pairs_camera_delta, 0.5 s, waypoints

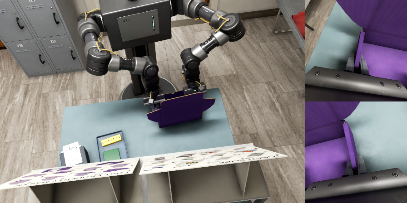R 20 61 1466, 16 81 56, -97 22 -5, 9. L 239 26 1464, 24 87 43, -96 26 1, 12. Base. Camera 1279, -8 -55 -83

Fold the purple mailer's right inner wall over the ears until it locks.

R: position x=-1 y=+0 z=-6 rotation rx=-0.7 ry=-0.3 rz=+0.4 grip=+15 | L: position x=+3 y=+11 z=-1 rotation rx=-0.7 ry=+1.7 rz=-1.1 grip=-4 | base forward=+0 left=+0 turn_left=+0.0
